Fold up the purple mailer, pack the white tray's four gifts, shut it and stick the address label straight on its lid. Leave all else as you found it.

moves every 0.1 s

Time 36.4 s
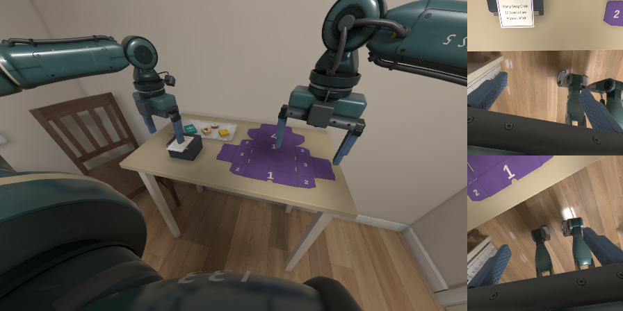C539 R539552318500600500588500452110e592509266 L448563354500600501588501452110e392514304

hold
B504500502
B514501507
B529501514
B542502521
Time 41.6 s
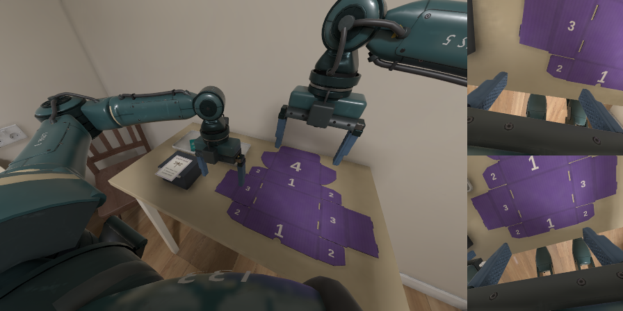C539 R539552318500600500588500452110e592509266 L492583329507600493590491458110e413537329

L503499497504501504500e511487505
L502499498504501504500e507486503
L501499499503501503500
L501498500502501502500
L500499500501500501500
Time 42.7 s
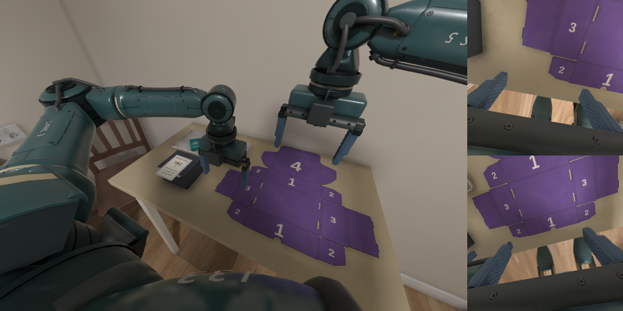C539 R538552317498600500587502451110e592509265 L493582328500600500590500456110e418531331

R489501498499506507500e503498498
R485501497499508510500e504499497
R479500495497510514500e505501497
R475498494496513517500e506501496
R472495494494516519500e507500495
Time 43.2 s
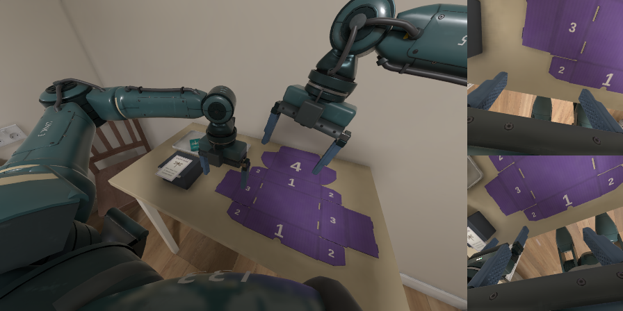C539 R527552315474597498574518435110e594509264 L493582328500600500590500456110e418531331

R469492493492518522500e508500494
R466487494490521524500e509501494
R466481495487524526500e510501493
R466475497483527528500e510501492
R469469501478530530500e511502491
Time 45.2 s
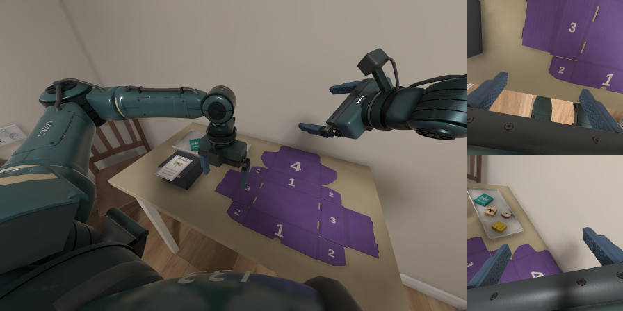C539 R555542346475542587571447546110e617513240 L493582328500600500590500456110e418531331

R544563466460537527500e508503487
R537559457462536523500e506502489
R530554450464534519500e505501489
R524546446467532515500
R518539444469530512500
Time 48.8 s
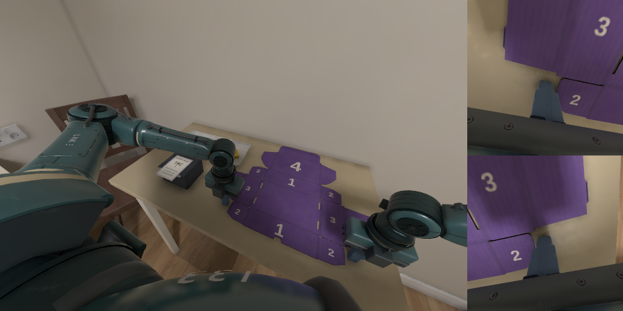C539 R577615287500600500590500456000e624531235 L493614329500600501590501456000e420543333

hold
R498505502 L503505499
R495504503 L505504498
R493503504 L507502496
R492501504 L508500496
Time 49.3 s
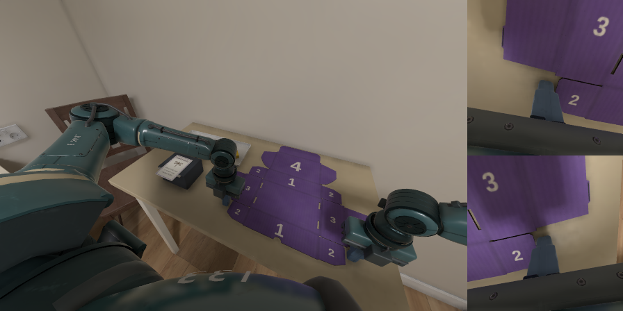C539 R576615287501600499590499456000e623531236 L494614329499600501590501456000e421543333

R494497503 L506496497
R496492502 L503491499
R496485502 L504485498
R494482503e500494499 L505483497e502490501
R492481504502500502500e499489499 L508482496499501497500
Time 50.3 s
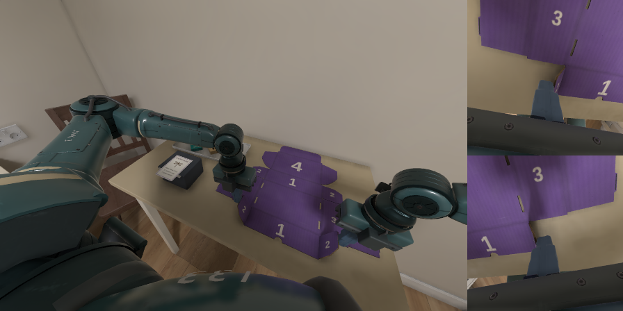C539 R565603292487599506589514457000e623528236 L504602323512599494589486456000e424539334

R474505512503500507500 L526505487497500493500
R476508511 L523508488
R479514510e488504523 L521514490
R483517509 L517518491e522507505
R488517506 L512518494e516507503
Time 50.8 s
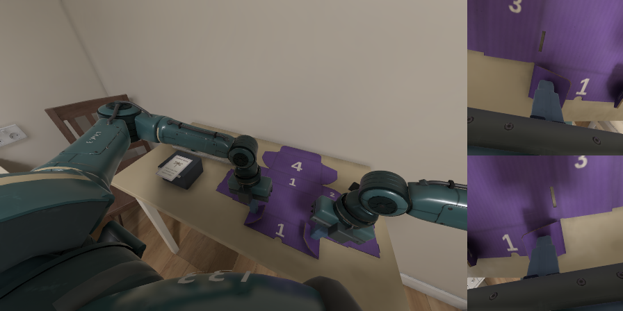C539 R553609298481598509588521457000e618532246 L516608317518598491588480457000e434544337

R493515504 L507515496e508505502
R496510501 L503510498
hold
R500500500
hold
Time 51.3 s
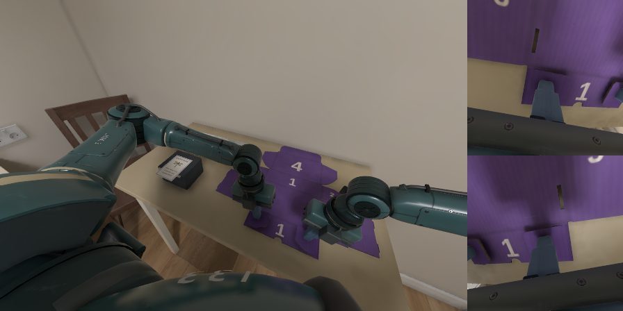C539 R551613299481598509588521457000e617534249 L518612316518598491588480457000e436545338

hold
hold
R506492497 L494492503500500501500
R513483494499500498500 L488482507
R522475492499500497500 L481475512501500502500
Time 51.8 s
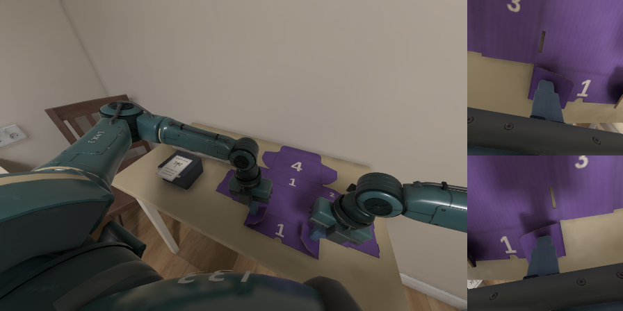C539 R555608297483598508588519457000e618532246 L515607318517598492588481457000e434543337

R529473493498500496500 L476474519502500504500
R539480498498500496500 L474480530503500505500
R545489505498500496500 L477489540502500505500
R544497519497500496500e502497495 L488497547502500504500
R540501531497500495500e494498512 L500501550502500504500
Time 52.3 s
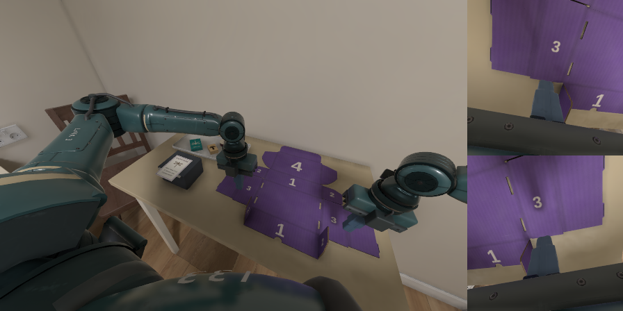C539 R576600301490599505589511457000e622528237 L505599337510599495589489456000e424538335

R535503539498500495500e490501521 L508504552503500505500
R533504540498500495500e488504524 L512505552503500505500
R533504541498500495500e485505527 L513504551503500504500
R531504540498500496500e483507528 L513504550503500504500
R527503535499500496500 L511504543502500504500
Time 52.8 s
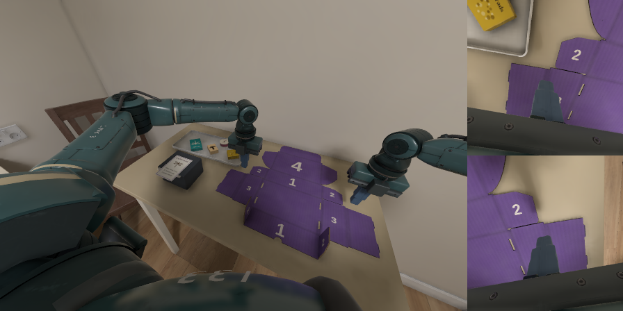C539 R594602322497600500590503456000e615530250 L511601364502600499590498456000e438538338

R521503527500500497500 L509503533502500503500
R511502515500500498500 L505502518
R503501505 L502501506
hold
hold
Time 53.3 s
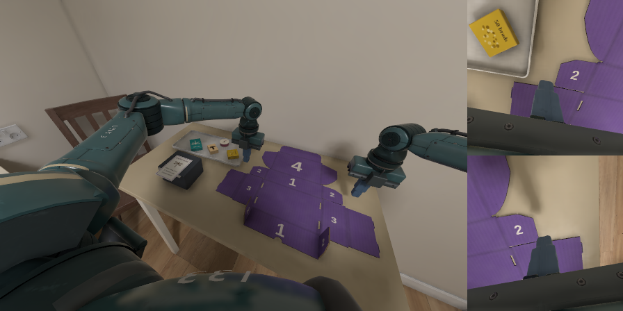C539 R598603328499600500590500456000e612532255 L513602370500600500590500456000e445539339

hold
R501509501 L501509501e501499500
R502518501 L502518501e504504500
R502525502 L503524501
R501526502 L503526500
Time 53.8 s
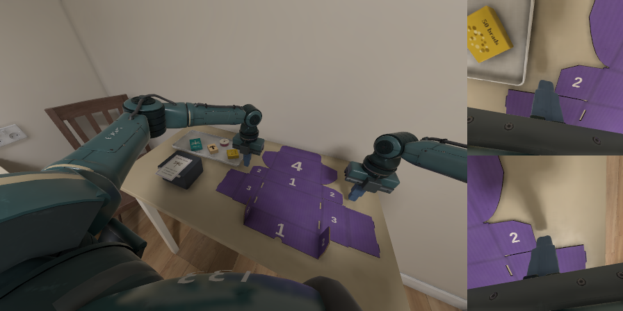C539 R598610328500600500590500456000e611535256 L514609371500600500590500456000e447541339

R499520501 L503520500
R498513501 L503513499
R497505502 L503505499
R496502502 L505503498
R494502503 L506503497
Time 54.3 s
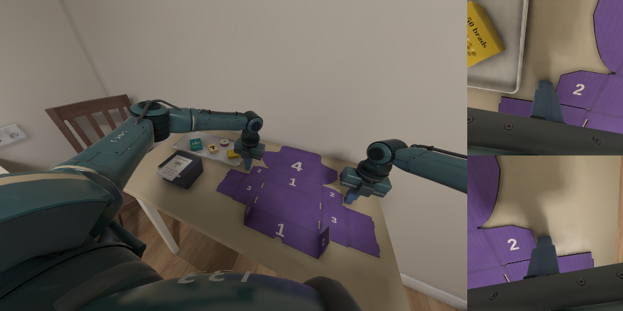C539 R598614329500600500590500456000e610538258 L515613371499600501590501456000e449544339

R494502503 L508502496
R495498503e497496502 L507498496
R496493502e499493501 L504493497
R496486502e500491499 L503486498
R494481502 L505482497
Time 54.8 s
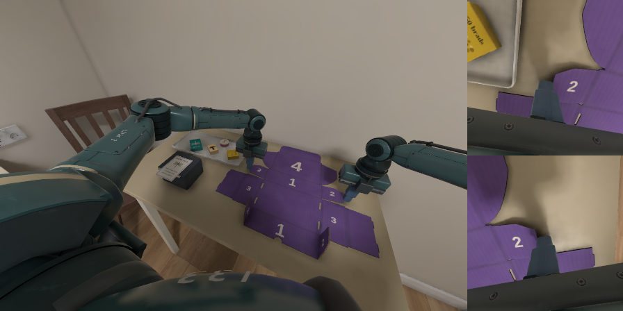C539 R596611330500600500590500456000e609536259 L517610370499600501590501456000e450542339

R492481504501500502500 L508482496499501498500
R488482506502500505500 L512481495498501495500
R482484509504500508500 L518484491496500492500
R475488512505500510500 L525488488495500490500
R470496514506500512500 L530496486494501489500
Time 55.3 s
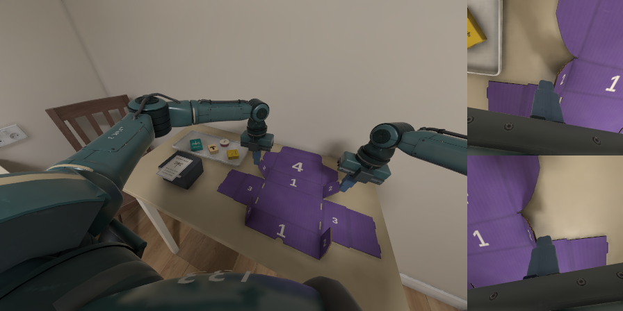C539 R588603334489599505589512457000e610534258 L525602366510599495589489456000e450541340

R472504514505500511500 L529503486494501489500e506506500
R475505513503500507500 L526505487
R476508512 L523508488499500497500
R478514510e487506512 L521514489
R482518508e488506510 L517518491
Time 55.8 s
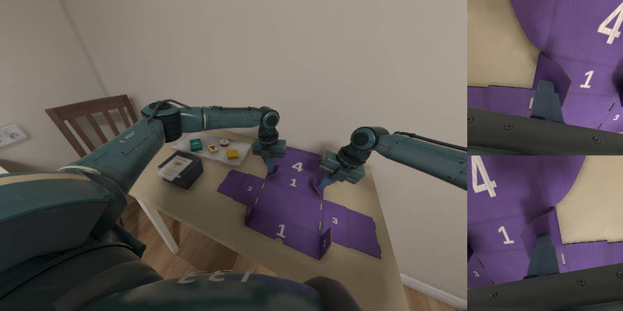C539 R575608340481598509588521457000e605539263 L537607359519598491588479456000e456544339

R488518506 L512518494
R493515504 L507516497
R497509502 L503510499
hold
hold
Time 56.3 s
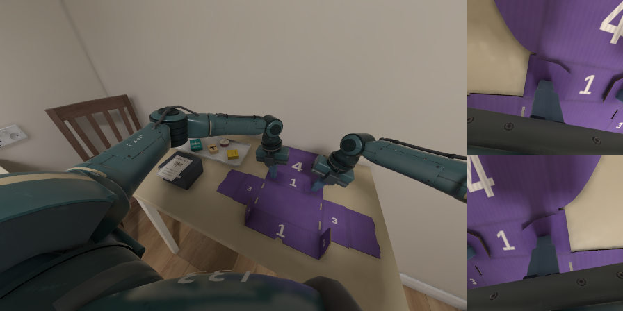C539 R573613341481598509588521457000e602542266 L540612358518598491588480456000e460547339

R501497500503494500500 L496492502502506498500
R503493499507488500500 L491483505504512495500
R507489498510482500500 L484474508505517492500
R508486498512478501500 L480471508506521490500
R508485498512477501500 L475472506507523490500
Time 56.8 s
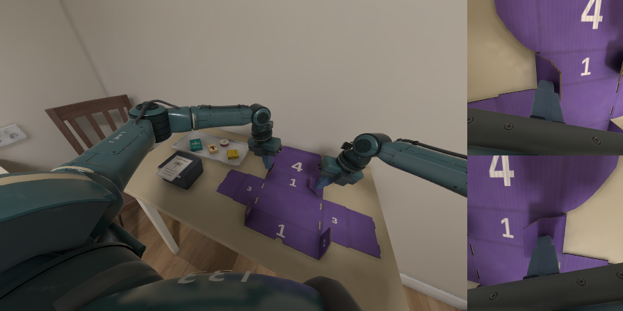C539 R575608340477595518596526487000e608541260 L533601361528596493569474432000e449545339

R507485497512477500500e515497484 L472477501508524490500e459492496
R507486497512476500500e513498485 L472483493507524490500
R508485497513476501500e513501484 L474489484507524490500
R509486496512477501500 L478495475507523490500
R509488495512477500500 L481498469507523490500
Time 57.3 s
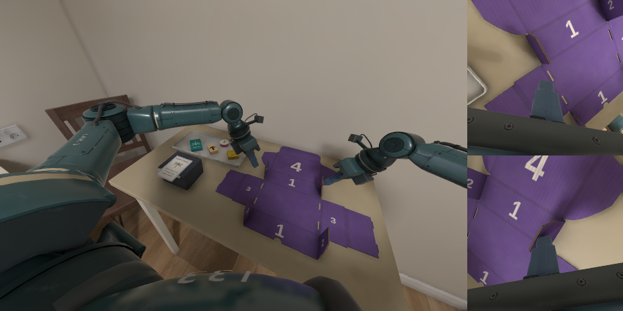C539 R580600339466590527591524534000e615542252 L519595353542590491528477407000e427543335

R509489495512476500500 L482502465507523490500
R510489495513476500500 L483502464507524490500
R510491495513476500500 L483502462507524490500
R510494496512476501500 L483502462507523490500
R511498497512477501500 L482503463506523490500
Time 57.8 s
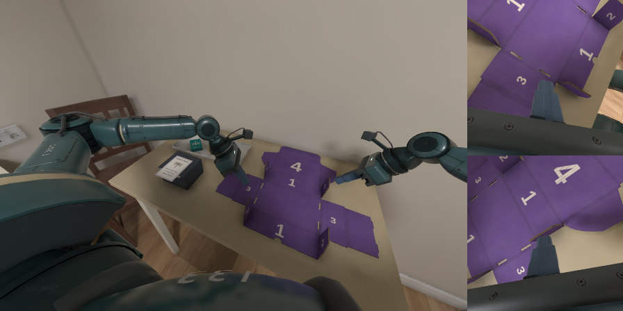C539 R585596336453583529566512574000e619546245 L510596334552583482483489402000e410546327

R510503498512477500500 L482503464506523490500
R509506499510480500500 L485502469506520491500
R506506500508485500500e498505503 L488501476505515493500
R503504500505492500500 L494501487502509496500
R501501500502497500500
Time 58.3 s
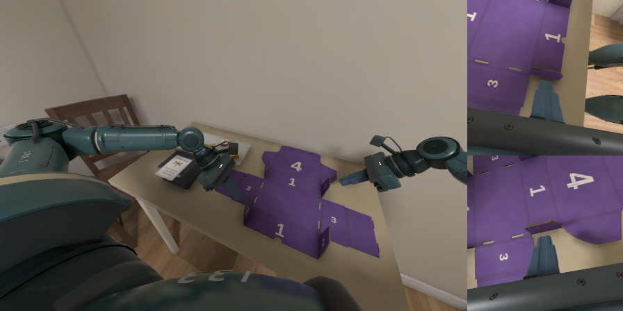C539 R588597336445579527544500590000e618550245 L503596322556578473456501410000e400546319

R501500500 L500500500
hold
hold
hold
R499500500500500500540 L500501500500500501540
R499501501500500500540 L501501499500500500540
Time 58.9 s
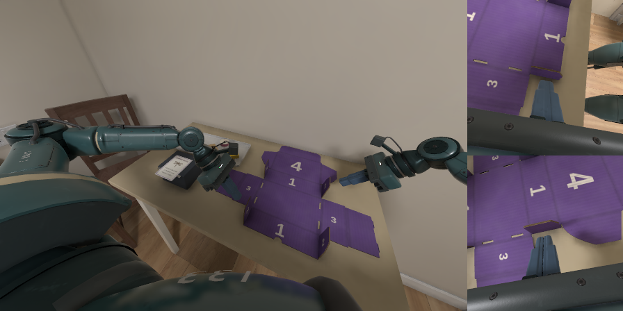C539 R588597336444579527544500590004e618550245 L503596321555579473456500410000e400546319

R498502501500500500540 L501502498500500500540
R497502502500500500540 L501502498500500500540
R497502502500500500540 L502502498500500500540
R497503502500500500540 L501502498500500500540
R497502501500500500540 L501502498500500500540
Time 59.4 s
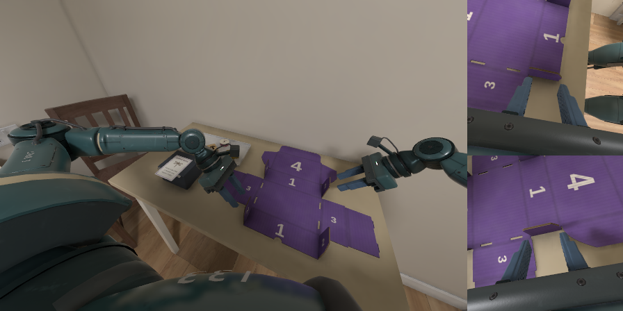C539 R587598337444579527544500590049e617550246 L504597320555579473456500410044e401547320

R497503501500500500535 L502503498500500500540
R494508503 L506508496e504501504
R490515505 L510515494e509503507
R487519506 L512518494
R487519506 L512518494
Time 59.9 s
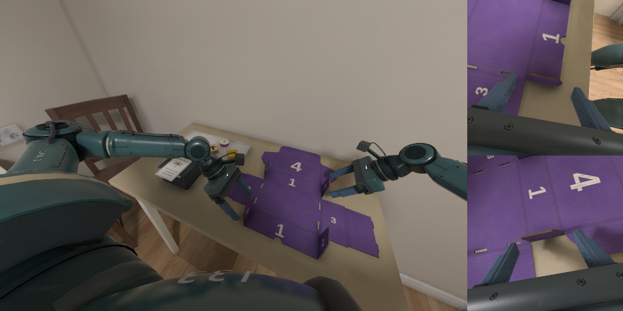C539 R583604338444579527544500590084e615553248 L508603318555579473455500410084e404549322

R489516505 L511515495
R492511504 L508511496
R495506502 L504506497
R498502501
hold
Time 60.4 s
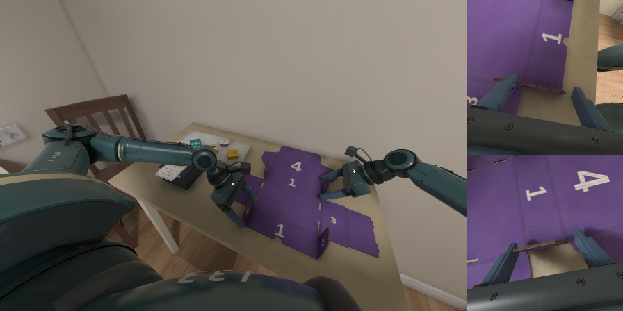C539 R579610340444579527544500590084e613556251 L511609316555579473456500410084e407552324

L500500500
R500500500500500500493 L500500500500500500493
hold
hold
R500500500500500500493 L500500500500500500493
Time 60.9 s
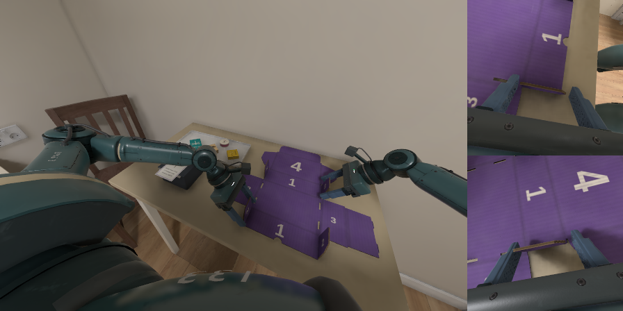C539 R579609340444579527544500590073e613556251 L511609316555579473456500410073e407552324

hold
R500500500500500500493 L500500500500500500493
hold
R501500500500500500493 L500500500500500500493
hold
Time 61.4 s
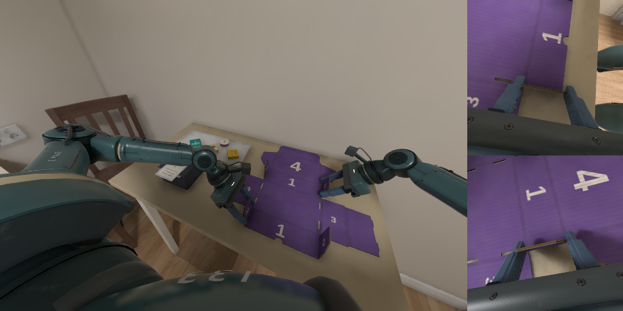C539 R579609340444578527544500590060e613556251 L511608316555579473456500410060e407552324

L500500500500500500493
hold
R500501500499500499493 L500501500500500500493
R500501500499500499504 L500501500500500500504
hold
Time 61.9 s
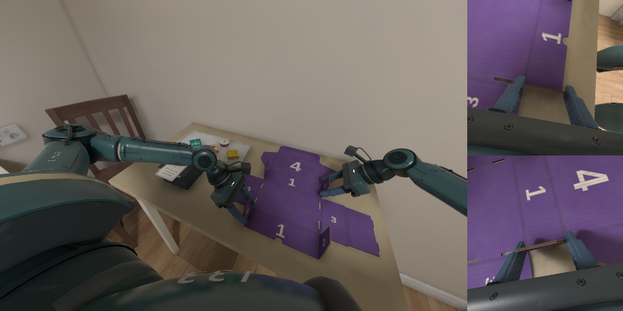C539 R579609341445579527544500590060e613556251 L511608316556578472456500410060e407552324

hold
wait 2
R500499499504500498500 L501500501497500502500
R500498498509500496500 L501498503492500505500
R499496497513500494500 L502497504488499507500
R498495497515499493500 L502497504485499507500
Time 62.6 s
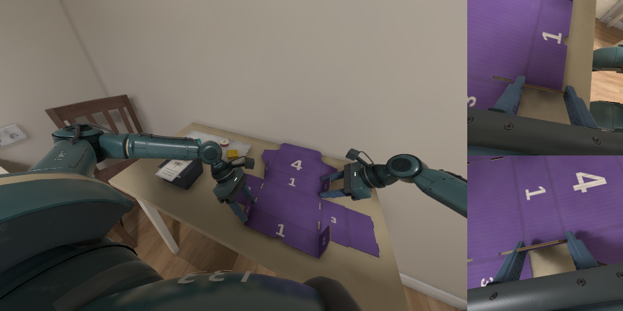C539 R579608339451578538544484588060e617556246 L512607317549578462456485411060e410552326

R497495496516499492500e513496479 L503496505483500508500
R497495496517499492500e512496479 L503496505483500508500
R497495496517499493500e511497478 L503496505484499508500
R497496495517499493500e509500480 L503497505483499508500
R496496495517499492500 L504497505483499508500e521503509
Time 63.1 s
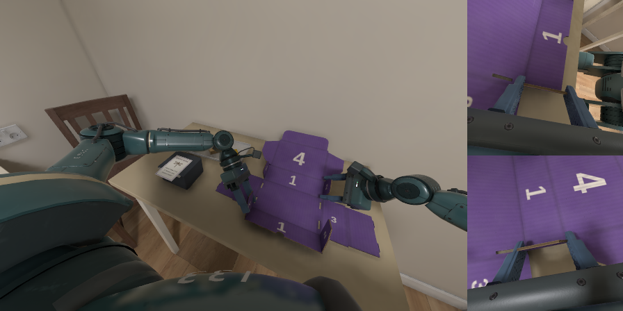C539 R578606337462570561539452579060e623554235 L513605320538569439461452422060e420554331

R496497494517499492500 L504498506483499508500
R496497494517499492500 L504498506483499508500
R496499494517499493500 L504499506484499508500
R496498496515499494500 L504500505487499507500
R497499496511499495500 L503501504489499506500
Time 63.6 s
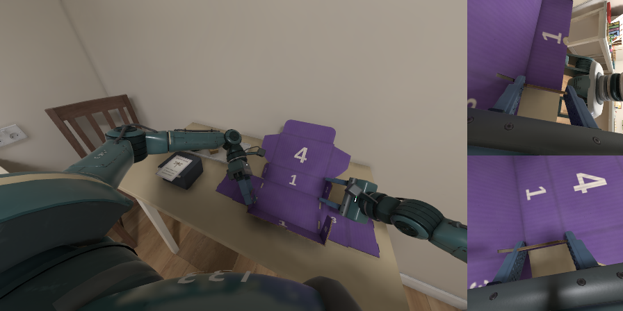C539 R577605335471554579530427561060e624558225 L514604322529554421469428439060e431558334

R498500499502499499500
R499501503493499503500
R501502505487499506500
R502504506484500508500
R503504506483501508500
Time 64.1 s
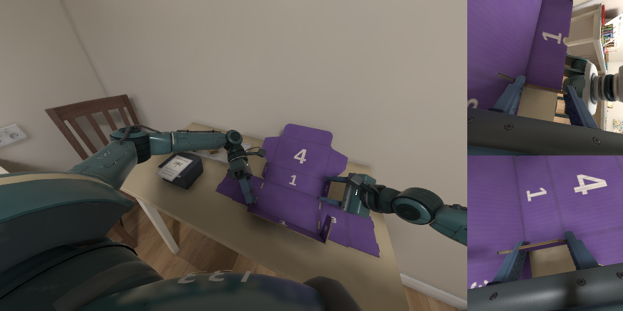C539 R577605336465564568536442573060e625553230 L514604323529552420470425441060e433559335

R503504505483500508500
R503504504486500507500
R502503503489500505500
R501502502494500503500
hold
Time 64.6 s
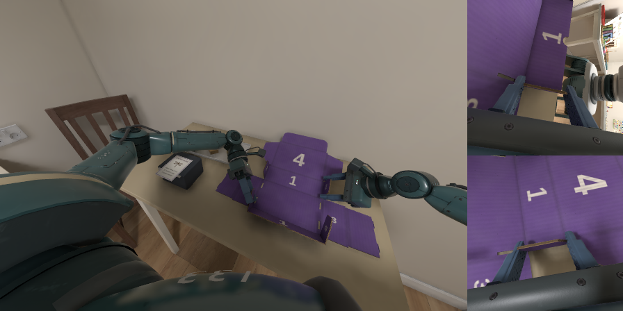C539 R578606338458573554540461583060e622552237 L514603323529552420470425441060e433559334

hold
R500500500500500500514
R501499499
R504494495
R507488491
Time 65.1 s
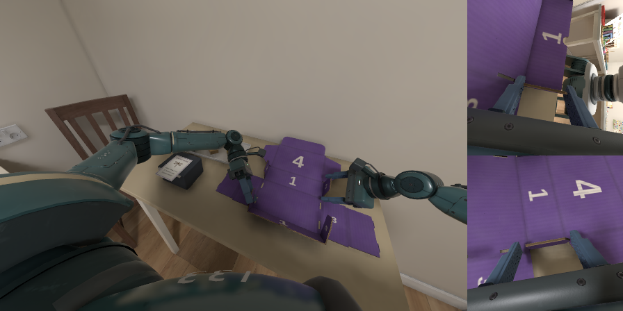C539 R579605336458573554540461583074e623551236 L515603323529552420470425441060e433559334

R508481486500501499500
R506477481499501498500
R498477475497502495500e508475484
R488478471495504492500e506473487
R482479469494505490500e504475492
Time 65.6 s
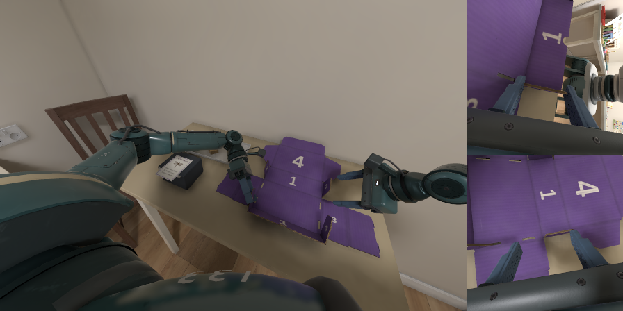C539 R578593324467579552541462583074e627542227 L515604323529552420470425441060e433559334

R481480470493504490500e501478497
R484484474494504492500e500481499
R487487480495503494500
R493494489497502496500
hold
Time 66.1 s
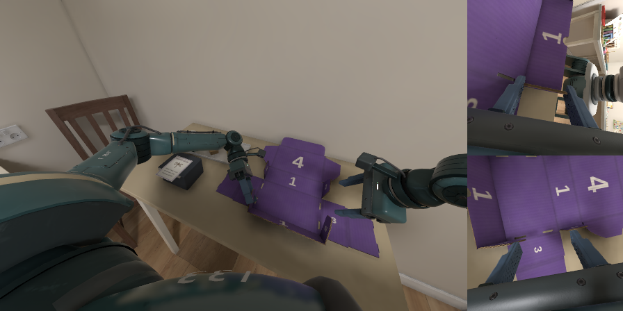C539 R571587313481586547541463584074e627534227 L515604323529552420470425441060e433559334

hold
hold
R490502495499501498493
R479504488498502495500
R470506482497503492500
